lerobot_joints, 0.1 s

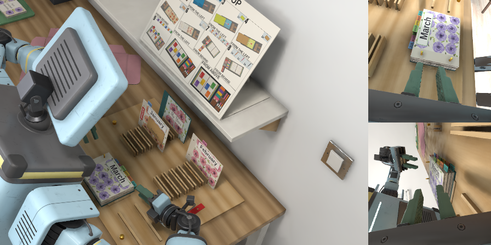R joints 92 71 -84 119 -22 47 -22, 379 -149 79, -14 97 -20, 24 -16 -96, 24. L joints 99 69 -74 142 98 -49 156, 342 119 90, 1 -73 -69, -100 -1 -1, 24. Torso joints 339. Base. Camera -156 -919 1380, 45 53 -72, 82 -56 10
{"right_j1.pos": 92.4, "right_j2.pos": 71.1, "right_j3.pos": -84.1, "right_j4.pos": 118.9, "right_j5.pos": -21.7, "right_j6.pos": 47.3, "right_j7.pos": -21.6, "right_grip.pos": 22, "left_j1.pos": 99.0, "left_j2.pos": 68.9, "left_j3.pos": -73.9, "left_j4.pos": 141.8, "left_j5.pos": 97.7, "left_j6.pos": -48.9, "left_j7.pos": 155.9, "left_grip.pos": 22, "t1.pos": 338.8, "forward.pos": 0.0, "left.pos": 0.0, "turn_left.pos": 0.0}

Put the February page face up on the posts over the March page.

{"right_j1.pos": 95.3, "right_j2.pos": 70.3, "right_j3.pos": -82.6, "right_j4.pos": 110.2, "right_j5.pos": -19.9, "right_j6.pos": 54.6, "right_j7.pos": -33.6, "right_grip.pos": 22, "left_j1.pos": 99.1, "left_j2.pos": 68.9, "left_j3.pos": -73.8, "left_j4.pos": 141.8, "left_j5.pos": 97.8, "left_j6.pos": -48.9, "left_j7.pos": 155.9, "left_grip.pos": 22, "t1.pos": 338.0, "forward.pos": -0.1, "left.pos": 0.1, "turn_left.pos": 0.0}
